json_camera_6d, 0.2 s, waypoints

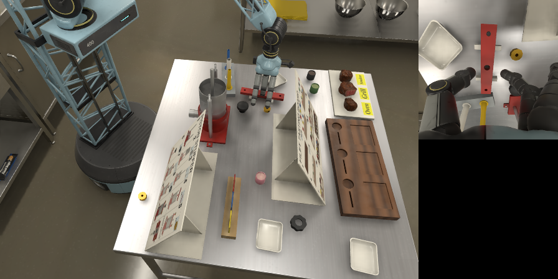R 247 -239 1337, 2 58 81, -25 79 -56, 54, tips 0 -40 175, 30 124 157, 0 37 178, -30 125 157. Base. Camera 1024, -2 -59 -81
{"arm": {"position": [0.247, -0.239, 1.337], "rotation": [0.968, 0.194, -0.161, -0.251, 0.789, -0.561], "gripper": 0.054, "thumb": [0.000, -0.040, 0.175], "index": [0.030, 0.124, 0.157], "middle": [0.000, 0.037, 0.178], "ring": [-0.030, 0.125, 0.157]}, "base": [0.000, 0.000, 0.000]}

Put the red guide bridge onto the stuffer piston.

{"arm": {"position": [0.245, -0.235, 1.346], "rotation": [0.968, 0.193, -0.162, -0.251, 0.789, -0.562], "gripper": 0.054, "thumb": [0.000, -0.040, 0.175], "index": [0.030, 0.124, 0.158], "middle": [0.000, 0.036, 0.178], "ring": [-0.030, 0.125, 0.157]}, "base": [0.000, 0.000, 0.000]}
